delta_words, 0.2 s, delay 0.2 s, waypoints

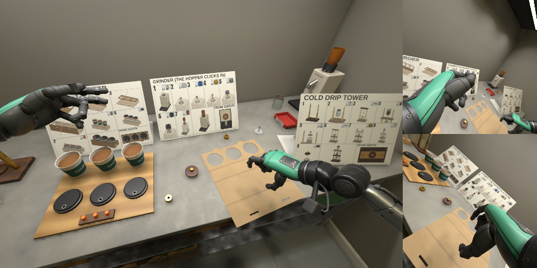R 182 438 288, -22 94 24, -63 -33 71, 44, tips 15 6 122, 15 85 120, 6 43 74, -10 40 66, -21 39 60. L -225 192 282, 92 37 16, 9 18 -98, 0, tips 43 -83 84, 22 -112 122, 5 -28 86, -13 -111 121, -18 -29 93. Base. Head 2 37. Camera 570, 0 67 74, 100 0 0

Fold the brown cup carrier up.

R right 4 down 53 near 34 ccw 4 close 12t500509487i500493490m500500501r500500500l500500500 L right 65 down 84 away 3 tipaway 3 cw 13 tipleft 13t507498495i500498499m500498491r500500500l505499496 B500500500
